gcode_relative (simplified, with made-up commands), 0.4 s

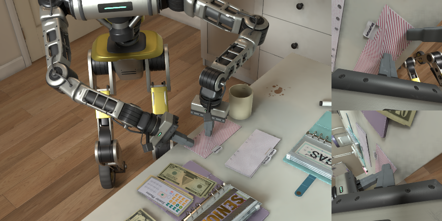R 497 217 16, 7 83 -55, -5 -55 -83, 0. L 455 282 19, -2 -5 -100, -43 -90 5, 0. Camera 1513 172 976, -78 -2 -63, 3 100 -6

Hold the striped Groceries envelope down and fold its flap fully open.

T1 G91 G1 X0.1 Y0.1 Z-0.6 A0.0 B0.0 C0.0 S1.0
T2 G91 G1 X0.3 Y0.2 Z-1.5 A-0.2 B0.4 C0.5 S0.0
